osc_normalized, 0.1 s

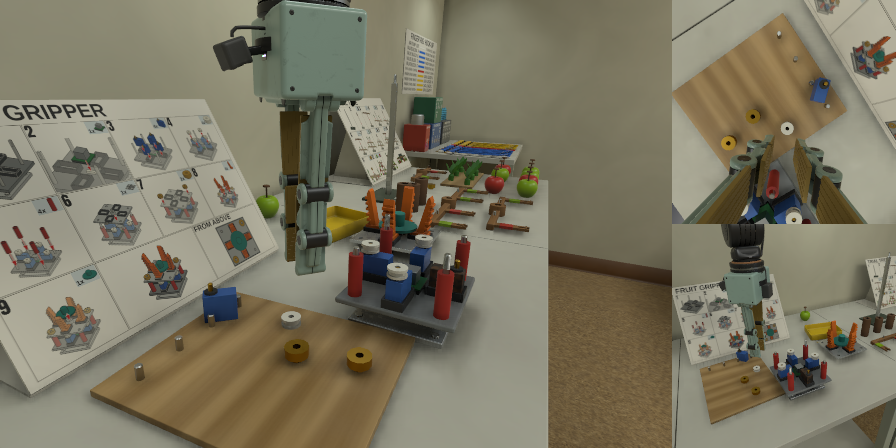R 806 -307 110, 1 0 -100, 43 -90 1, 30. Base. Camera 758 120 278, 3 -95 -31, -100 -3 2

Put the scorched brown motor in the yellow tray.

[-0.133, -0.021, 0.068, -0.004, 0.002, -0.169, 0.66, 0.000, 0.000, 0.000]
